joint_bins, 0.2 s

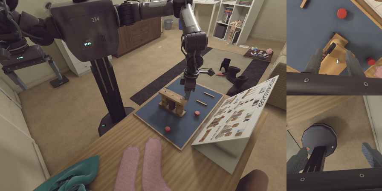R joints -12 133 37 127 -75 44 152, 368 -249 397, 0 0 -100, 0 -100 0, 110. L joints 101 55 -116 87 -73 7 -6, 511 345 157, -1 -1 -100, 78 -62 0, 46. Torso joints 774. Base. Camera 901 -57 662, -68 26 -68, 43 90 -9

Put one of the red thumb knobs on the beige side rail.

129 127 128 129 128 128 128 255 114 112 128 83 136 137 164 103 128 128 128 128
